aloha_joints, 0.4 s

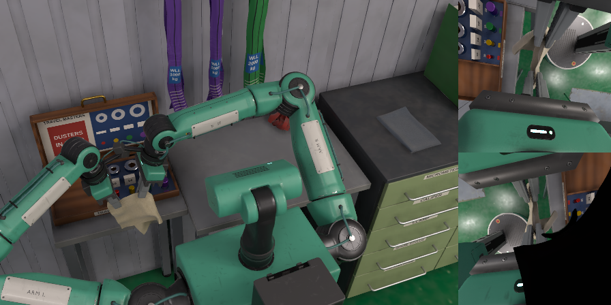R joints 123 6 -92 100 -59 68 6, 412 169 205, 1 31 -95, 100 -5 0, 6. L joints 116 65 -87 124 123 -91 -30, 418 241 187, -2 -29 -96, -100 6 1, 7. Torso joints 460. Base. Camera -529 349 1282, 65 -30 -70, -39 -92 3
[2.019, 1.135, -1.515, 2.160, 2.147, -1.589, -0.518, 0.06, 2.150, 0.097, -1.602, 1.741, -1.027, 1.184, 0.098, 0.06, 0.460, 0.000, 0.000, 0.000]

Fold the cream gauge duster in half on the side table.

[2.021, 1.128, -1.515, 2.160, 2.147, -1.588, -0.511, 0.05, 2.150, 0.104, -1.601, 1.747, -1.027, 1.183, 0.098, 0.05, 0.460, 0.000, 0.096, 0.001]
